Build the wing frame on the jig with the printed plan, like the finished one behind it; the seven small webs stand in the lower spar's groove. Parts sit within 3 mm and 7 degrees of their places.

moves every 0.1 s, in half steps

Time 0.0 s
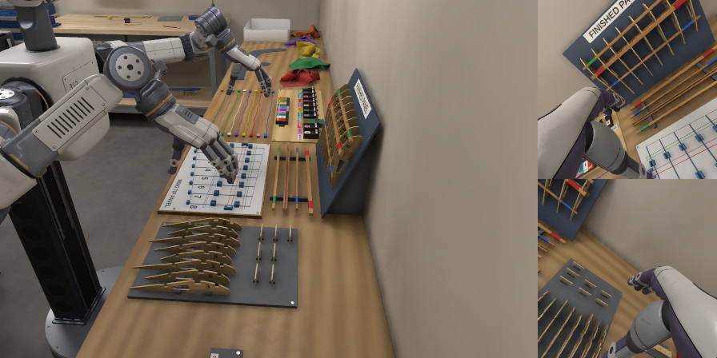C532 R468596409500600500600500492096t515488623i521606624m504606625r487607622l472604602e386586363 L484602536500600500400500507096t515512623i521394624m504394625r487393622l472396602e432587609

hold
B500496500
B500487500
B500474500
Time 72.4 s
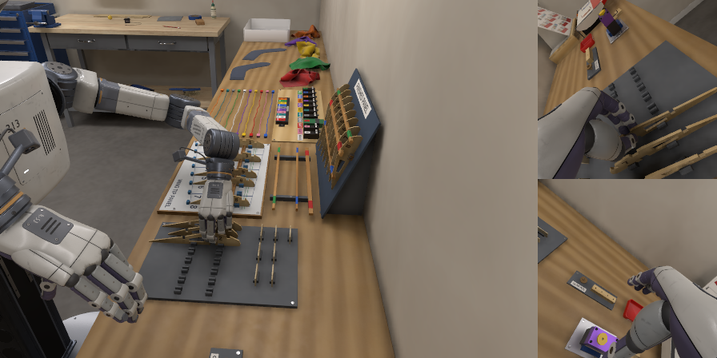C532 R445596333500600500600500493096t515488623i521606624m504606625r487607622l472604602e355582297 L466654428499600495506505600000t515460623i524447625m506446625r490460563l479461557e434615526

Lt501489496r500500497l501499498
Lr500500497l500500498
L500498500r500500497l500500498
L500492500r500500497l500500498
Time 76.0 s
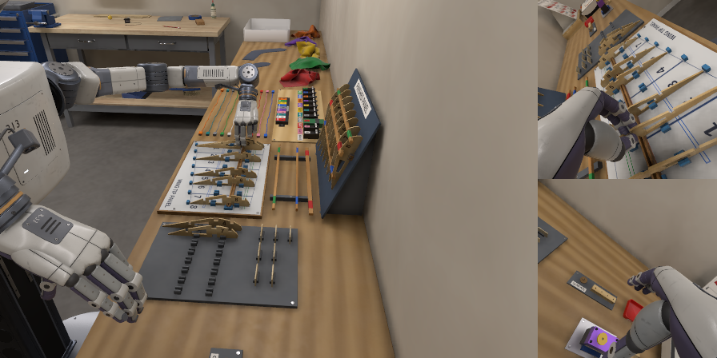C532 R445596333500600500600500493096t515488623i521606624m504606625r487607622l472604602e355583297 L478648542499600495507505600000t515460623i524447625m506447625r490457556l478458551e403601567

Lt500489496m500506497
hold
hold
L501504498499500497500
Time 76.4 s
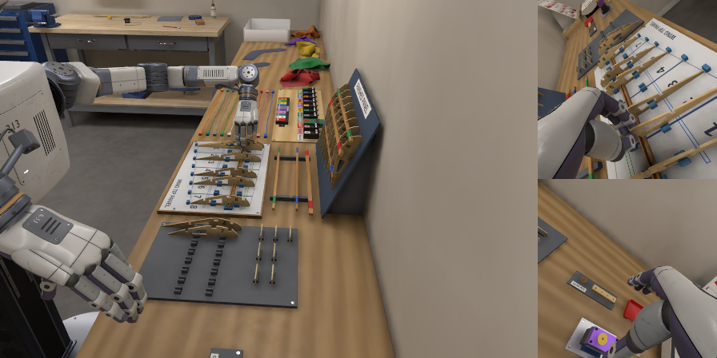C532 R445596333500600500600500493096t515488623i521606624m504606625r487607622l472604602e355583297 L478648542500600495506505600000t515460623i524447625m506447625r490457556l478458551e403601567

L501506498500500496500
L500508500
L500508500
L501510498
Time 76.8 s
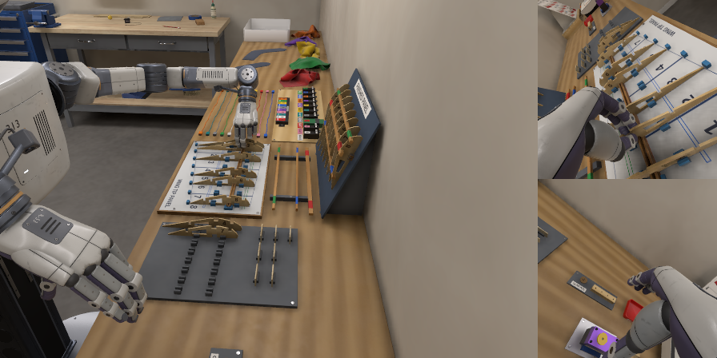C532 R445596333500600500600500493096t515488623i521606624m504606625r487607622l472604602e355583297 L478650542501600495507505600000t515460623i524447625m506447625r490457556l478458551e403602567

L501510498
L500510500
L498510499
L498510499
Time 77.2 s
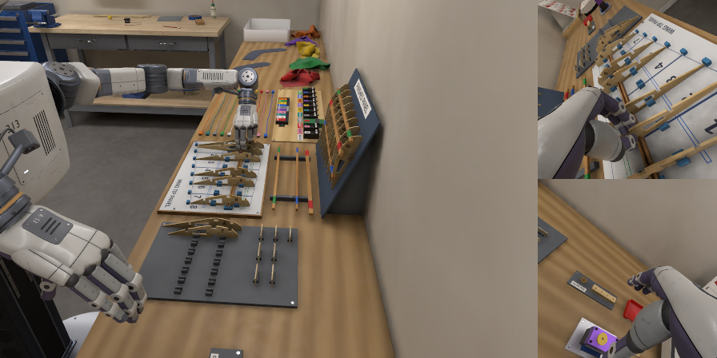C532 R445596333500600500600500493096t515488623i521606624m504606625r487607622l472604602e355583297 L478652542501600495507505600000t514460623i524447624m506447625r490457556l478458551e403602567

L499510502
hold
L500500500
L500500500
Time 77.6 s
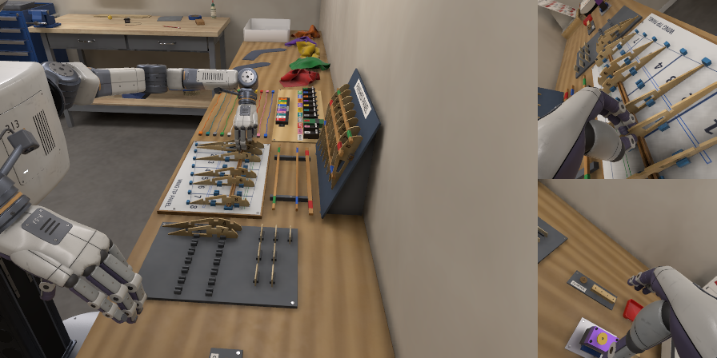C532 R445596333500600500600500493096t515488623i521606624m504606625r487607622l472604602e355583297 L478652542501600495507505600000t514460623i524447624m506447625r490457556l478458551e403602567

hold
hold
hold
hold
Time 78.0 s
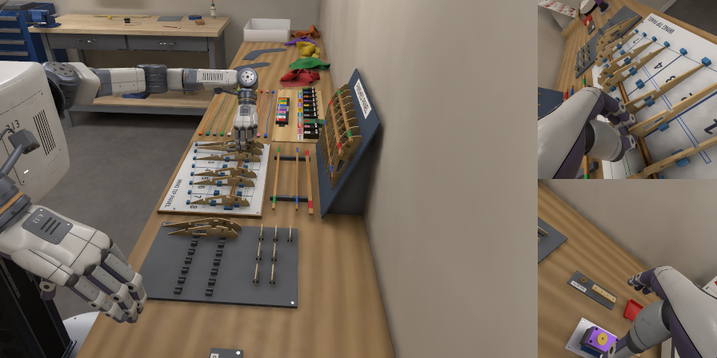C532 R445596333500600500600500493096t515488623i521606624m504606625r487607622l472604602e355583297 L478652542501600495507505600000t514460623i524447624m506447625r490457556l478458551e403603567

L500494500
L500488500
L500484500
L500484500t502490496
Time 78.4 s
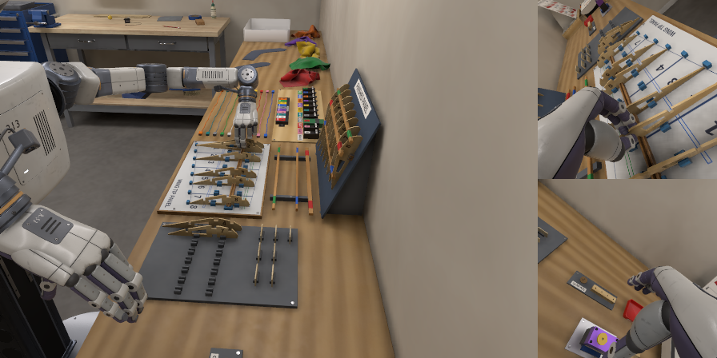C532 R445596333500600500600500493096t515488623i521606624m504606625r487607622l472604602e355583297 L478650542501600495507505600000t514460623i524447624m506447625r490457556l478458551e403602567

L500490500
hold
hold
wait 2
L497500501497498497500
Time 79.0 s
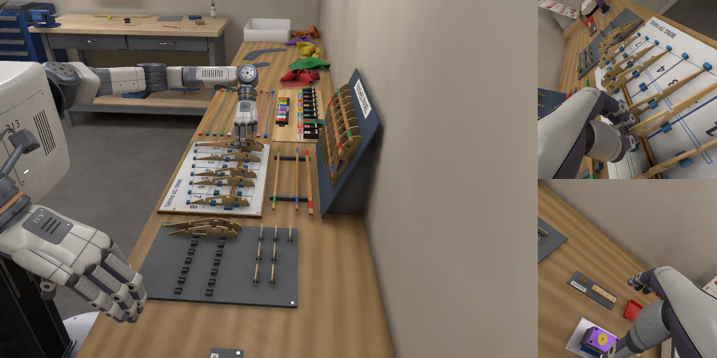C532 R445596333500600500600500493096t515488623i521606624m504606625r487607622l472604602e355583297 L478649542501600495507505600000t514460623i524447624m506447625r490457556l478458551e403602567

L497500503492498488500
L496502505491498485500
L497504503495500491500
L500506500
